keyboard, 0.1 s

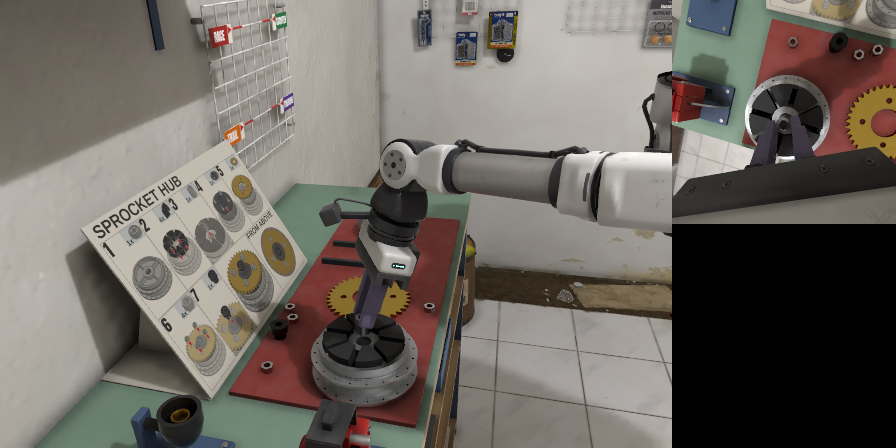R 18 444 651, -30 95 -7, -20 1 98, 20. Base. Camera 558, -2 42 91, 100 5 0

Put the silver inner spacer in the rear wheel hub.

> f2 j1 x10
